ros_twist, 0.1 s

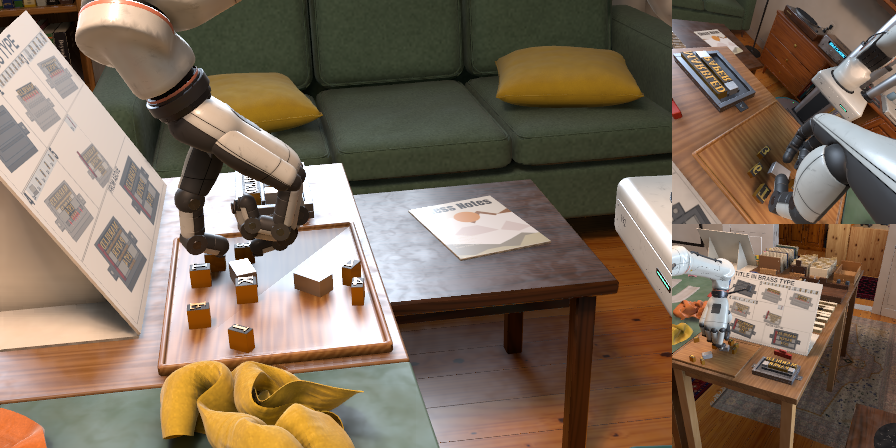R 647 84 35, 16 7 -98, -92 -36 -17, 10, tips 25 44 154, 25 90 157, 9 61 105, -14 57 94, -30 55 85. Camera 503 997 474, 4 -91 -40, -100 -2 -5

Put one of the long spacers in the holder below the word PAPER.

twist: {linear: {x: 0.002, y: -0.008, z: -0.049}, angular: {x: 0.00, y: 0.04, z: -0.02}}
gripper: {position: 0.010}
thumb: {thumb_x: 0.000, thumb_y: 0.000, thumb_z: 0.000}
index: {index_x: 0.000, index_y: 0.000, index_z: 0.000}
middle: {middle_x: 0.000, middle_y: 0.000, middle_z: 0.000}
ring: {ring_x: 0.000, ring_y: 0.000, ring_z: 0.000}
little: {little_x: 0.000, little_y: 0.000, little_z: 0.000}
